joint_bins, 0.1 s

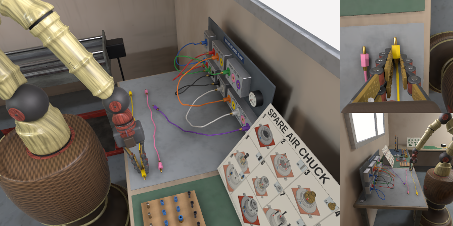R joints 35 -18 52 117 -23 21 87, 316 -249 785, 6 -21 -98, -98 19 -10, 13. Torso joints 89. Base. Camera 255 -801 1506, 24 71 -66, 91 -40 -9

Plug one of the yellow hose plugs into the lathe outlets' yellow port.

128 127 127 129 129 129 127 1 128 128 128 128
